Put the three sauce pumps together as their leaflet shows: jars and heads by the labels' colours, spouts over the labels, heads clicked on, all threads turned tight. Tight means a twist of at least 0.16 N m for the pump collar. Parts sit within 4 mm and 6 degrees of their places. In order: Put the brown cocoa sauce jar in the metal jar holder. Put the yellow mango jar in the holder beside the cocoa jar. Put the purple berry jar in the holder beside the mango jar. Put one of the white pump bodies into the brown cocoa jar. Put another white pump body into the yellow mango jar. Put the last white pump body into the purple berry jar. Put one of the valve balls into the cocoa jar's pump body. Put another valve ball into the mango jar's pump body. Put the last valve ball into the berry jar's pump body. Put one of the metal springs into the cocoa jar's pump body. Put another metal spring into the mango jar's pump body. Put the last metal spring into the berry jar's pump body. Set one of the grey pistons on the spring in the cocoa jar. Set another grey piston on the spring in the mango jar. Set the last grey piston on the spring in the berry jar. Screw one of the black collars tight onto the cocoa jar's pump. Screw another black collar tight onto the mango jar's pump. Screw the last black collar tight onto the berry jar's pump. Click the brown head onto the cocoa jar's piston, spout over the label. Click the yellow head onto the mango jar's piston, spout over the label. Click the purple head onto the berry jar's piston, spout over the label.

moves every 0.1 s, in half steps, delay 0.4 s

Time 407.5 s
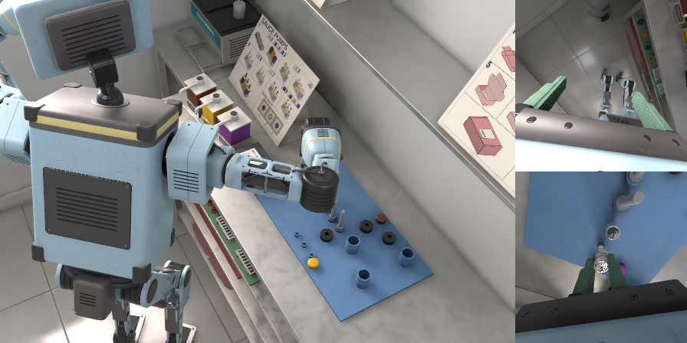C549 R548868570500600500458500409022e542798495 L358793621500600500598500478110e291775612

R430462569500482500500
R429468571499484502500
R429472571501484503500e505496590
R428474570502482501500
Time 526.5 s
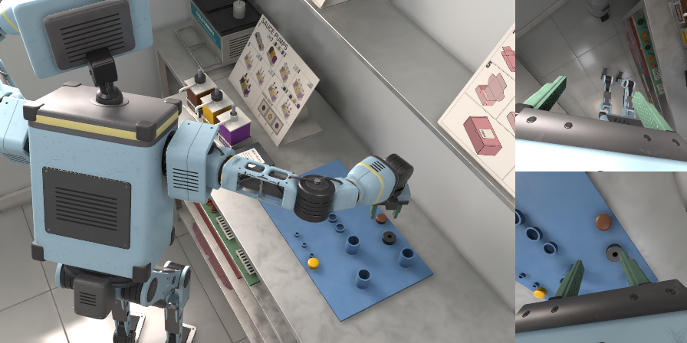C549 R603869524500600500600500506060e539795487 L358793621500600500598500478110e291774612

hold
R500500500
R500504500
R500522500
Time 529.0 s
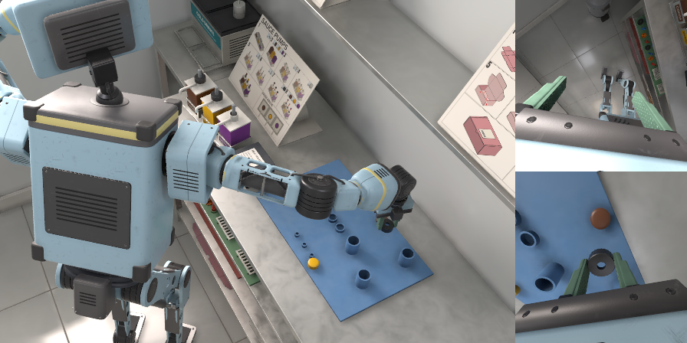C549 R602872525500600500597500526040e539796485 L358793621500600500598500478110e291775612

R422472566501464503500
R422474566501462503500e505502511
R422474566501462503500e507506514
R424474567502464501500e509506518
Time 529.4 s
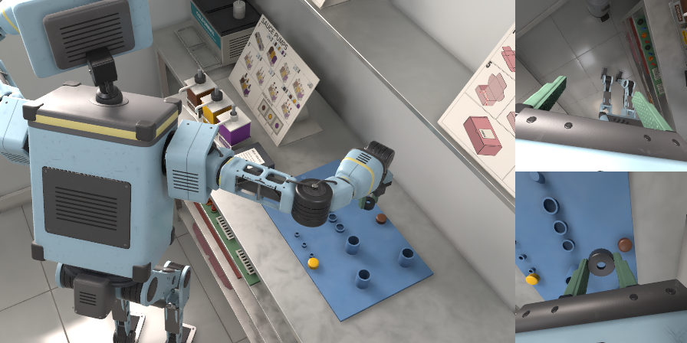C549 R588864537501600500588499548040e537795482 L358793621500600500598500478110e291774612

R424472567502464501500e515504532
R422474566499464502500
R422474566499464502500
R424474565500462500500
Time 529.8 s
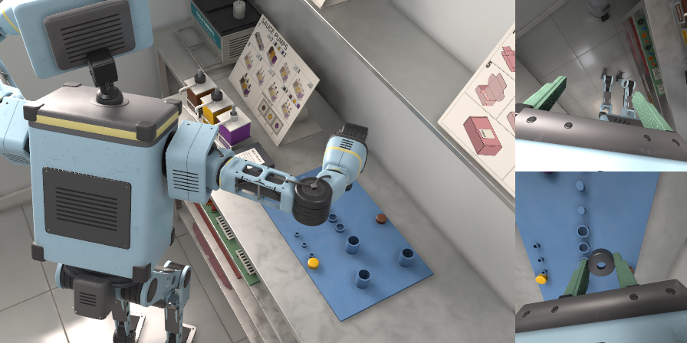C549 R571858551500600500571500571040e537795483 L358794621500600500598500478110e291775612

R424474565502462501500
R424474565501464503500
R425474566499464502500
R424474567500464500500
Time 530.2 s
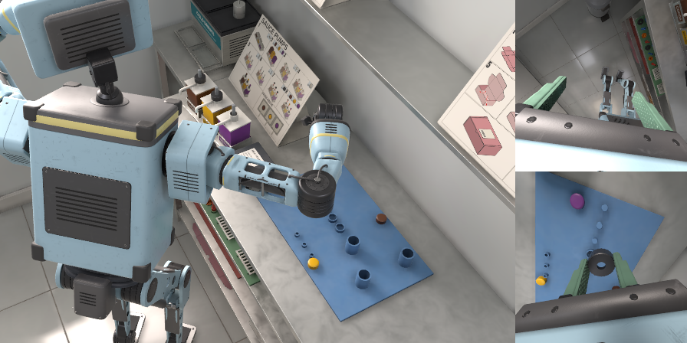C549 R554852566500600500549500587040e541795490 L358793621500600500598500478110e291774612

R422474566500464500500
R424474565500464500500
R425472566502464501500e504500589
R425474566501462503500e496492596
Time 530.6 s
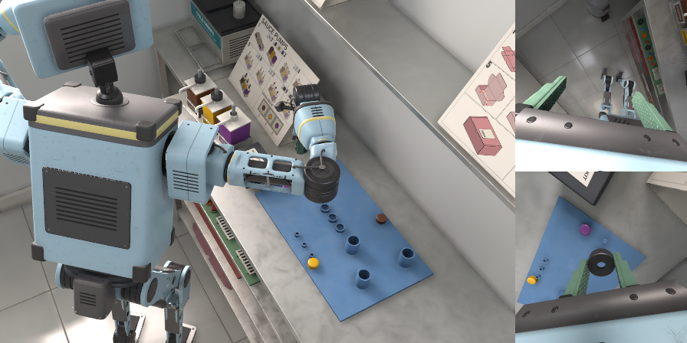C549 R537846580500600500522500597040e545796504 L358793621500600500598500478110e291774612

R424474565500462500500
R424474565500464500500
R424474565500464500500
R424478565500464500500
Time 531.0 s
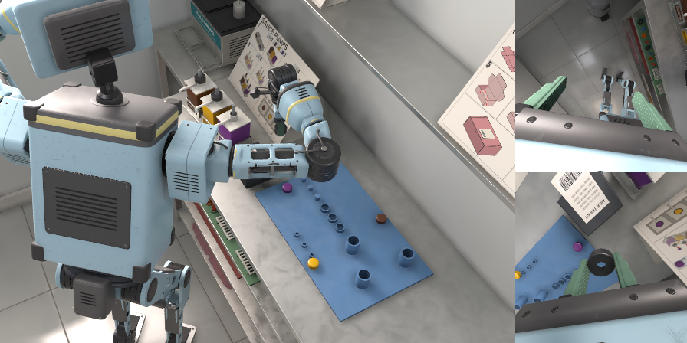C549 R520840594500600500495500600040e546797523 L358793621500600500598500478110e291774612

R425484566502464501500
R429494561502466501500
R436504553500470500500
R456518538500478500500
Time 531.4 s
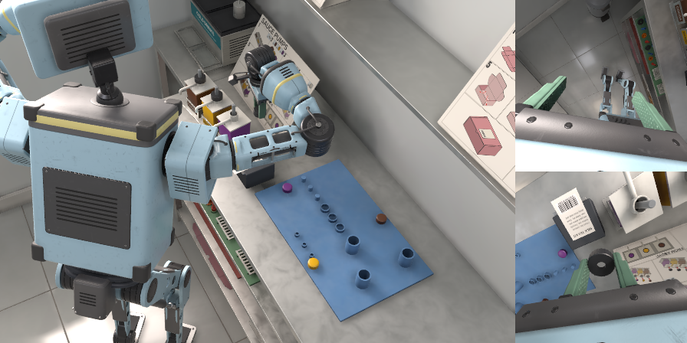C549 R503834608500600499467501594040e543796545 L358793621500600500598500478110e291775612

R476526522502486501500e485504523
R490520508
hold
R500502500
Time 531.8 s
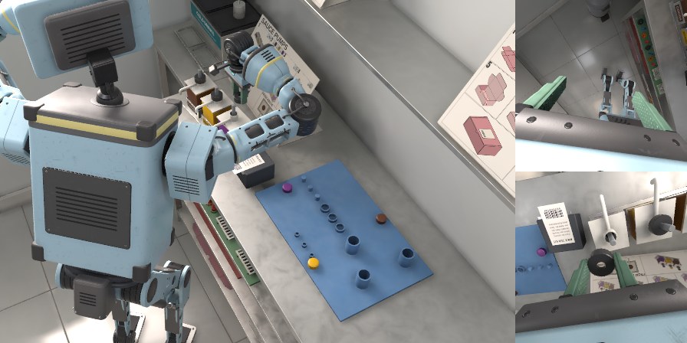C549 R487832621500600500444501583040e534795564 L358793621500600500598500478110e291775612

hold
R500502500500500500505
R498520499
R496538499
